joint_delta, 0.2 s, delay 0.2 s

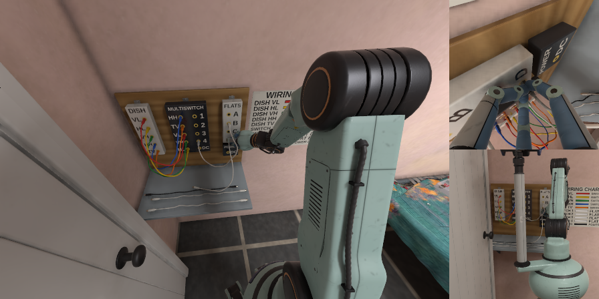R joints 26 18 123 112 46 91, 552 -92 1068, 82 32 -48, -55 66 -51, 0, tips 0 1 141, 8 5 147, -9 4 146. Torso joints 288. Base. Head -25 43. Camera 44 176 1544, 66 -31 -69, -42 -91 0

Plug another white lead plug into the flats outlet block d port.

R499492515517503483539t500519484i464479465m535482467 B500500500
